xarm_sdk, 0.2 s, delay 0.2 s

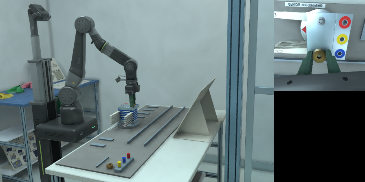R 456 63 144, 0 0 -100, -12 99 0, 27. Base. Camera 1189 -1470 585, -41 89 -21, 91 41 -4
arm.set_servo_cartesian([456.1, 63.5, 143.8, 179.8, -0.1, -173.1])
arm.set_gripper_position(208)
base.move(0.0, 0.0, 0.0)

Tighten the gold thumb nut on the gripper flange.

arm.set_servo_cartesian([456.6, 62.8, 143.7, 180.2, -0.1, -220.9])
arm.set_gripper_position(0)
base.move(0.1, -0.1, 0.0)
